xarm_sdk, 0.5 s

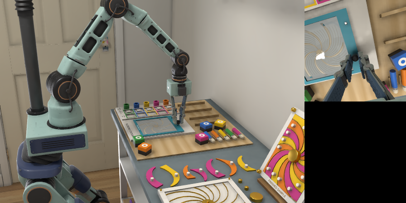R 516 56 61, 0 0 -100, 100 0 0, 17. Base. Camera -2 -1375 747, 25 90 -37, 96 -27 0
arm.set_servo_cartesian([515.8, 56.2, 60.6, -179.9, 0.0, 89.7])
arm.set_gripper_position(106)
base.move(0.0, 0.0, 0.0)

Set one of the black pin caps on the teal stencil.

arm.set_servo_cartesian([515.8, 56.2, 50.4, -180.0, 0.0, 89.7])
arm.set_gripper_position(85)
